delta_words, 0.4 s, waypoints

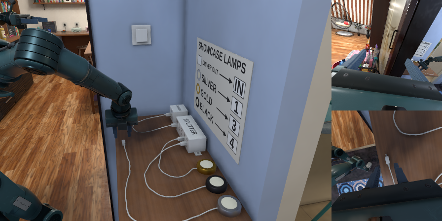R -168 477 827, -9 92 37, 98 1 22, 39. L -639 104 1331, 100 7 5, 5 -1 -100, 110. Base. Camera 1400, 0 42 91, 100 0 0

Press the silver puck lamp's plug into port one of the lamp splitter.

R left 3 down 1 ccw 1 L right 0 B500500500
